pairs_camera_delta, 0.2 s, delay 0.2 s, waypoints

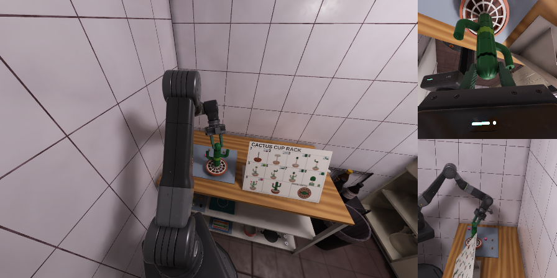R 51 40 816, 16 97 21, 95 -21 24, 41. Camera 1542, 0 -76 -65

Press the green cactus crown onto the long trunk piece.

position x=+0 y=+8 z=+6 grip=-10
